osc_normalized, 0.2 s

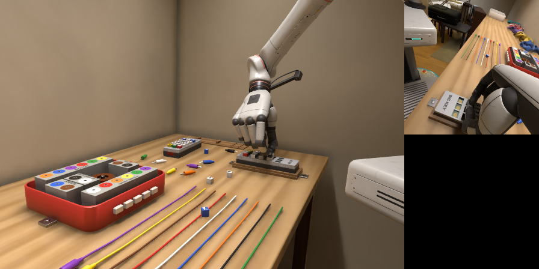R 466 179 48, -20 -20 -96, -63 78 -4, 0, tips 25 49 155, 26 78 157, 10 64 89, -14 61 79, -31 60 73. Base. Camera -249 635 281, 92 -32 -21, -32 -95 3

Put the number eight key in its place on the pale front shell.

[0.001, -0.001, 0.026, 0.000, 0.000, 0.000, 1.00, 0.000, 0.000, 0.000, 0.000, 0.000, 0.000, 0.000, 0.000, 0.000, 0.000, 0.000, 0.000, 0.000, 0.000, 0.000, 0.000, 0.000, 0.000]
